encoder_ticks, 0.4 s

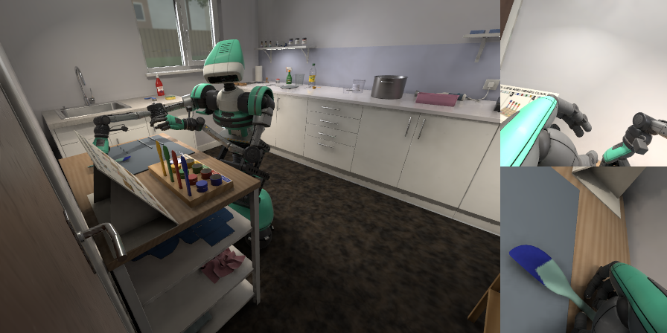R joints 87 45 -60 52 83 -69 -50, 694 -384 850, 6 -25 -97, 68 72 -14, 11, tips 17 28 107, 17 66 108, 7 43 75, -10 40 66, -21 39 59. L joints 43 3 -57 116 -34 -47 93, 499 -191 1025, 53 -80 -29, -70 -22 -67, 26, tips 15 -26 124, 23 -67 125, 6 -68 125, -10 -40 66, -22 -39 59. Torso joints 167. Base. Camera 1234 761 1347, -78 -43 -46, -47 88 -3
3033,2561,1366,2644,2988,1266,1481,11,17,28,107,17,66,108,7,43,75,-10,40,66,-21,39,59,2535,2088,1400,3369,1663,1518,3104,26,15,-26,124,23,-67,125,6,-68,125,-10,-40,66,-22,-39,59,167,0,0,2048

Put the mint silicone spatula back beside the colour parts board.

2990,2595,1400,2687,3027,1315,1471,4,17,32,107,19,60,108,7,43,75,-10,40,66,-21,39,60,2535,2088,1401,3369,1664,1518,3104,27,15,-25,124,24,-68,125,6,-68,125,-10,-40,66,-21,-39,59,167,0,0,2048
